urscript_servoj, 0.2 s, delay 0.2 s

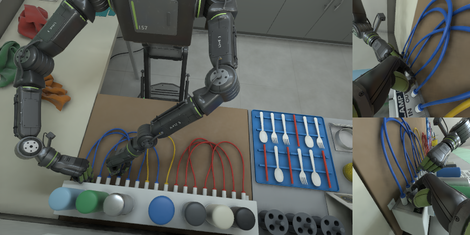R joints 69 37 -78 51 126 -56 -126, 646 -216 39, 58 16 -80, -28 96 -1, 0, tips 22 48 119, 15 69 128, 7 43 65, -10 41 58, -21 38 54. L joints 86 7 -117 69 64 -14 -16, 609 -93 37, 63 -2 -77, 3 100 0, 0, tips 18 -41 121, 16 -59 124, 7 -45 63, -10 -43 56, -21 -38 54. Torso joints 458. Base. Camera 691 109 810, -40 0 -92, -8 100 3
servoj([1.2113, 0.6379, -1.3688, 0.8856, 2.2033, -0.9690, -2.1927]) # right
rq_move(255) # right
set_thumb([0.022, 0.048, 0.119]) # right
set_index([0.015, 0.069, 0.128]) # right
set_middle([0.007, 0.043, 0.065]) # right
set_ring([-0.010, 0.041, 0.058]) # right
set_little([-0.021, 0.038, 0.054]) # right
servoj([1.5037, 0.1167, -2.0346, 1.1991, 1.1177, -0.2431, -0.2792]) # left
rq_move(255) # left
set_thumb([0.018, -0.041, 0.121]) # left
set_index([0.016, -0.059, 0.124]) # left
set_middle([0.007, -0.045, 0.063]) # left
set_ring([-0.010, -0.043, 0.056]) # left
set_little([-0.021, -0.038, 0.054]) # left
set_torso([0.458])
set_base([0.000, 0.000, 0.0000])

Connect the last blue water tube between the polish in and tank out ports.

servoj([1.2126, 0.6277, -1.3662, 0.8639, 2.2029, -0.9640, -2.1999]) # right
set_thumb([0.019, 0.061, 0.113]) # right
set_index([0.018, 0.043, 0.121]) # right
set_ring([-0.010, 0.041, 0.057]) # right
set_little([-0.020, 0.038, 0.054]) # right
servoj([1.5085, 0.1114, -2.0506, 1.2038, 1.0726, -0.2323, -0.2128]) # left
rq_move(234) # left
set_thumb([0.017, -0.029, 0.125]) # left
set_index([0.015, -0.063, 0.125]) # left
set_middle([0.006, -0.043, 0.071]) # left
set_ring([-0.010, -0.040, 0.063]) # left
set_little([-0.021, -0.039, 0.059]) # left
set_base([0.000, 0.000, -0.0003])
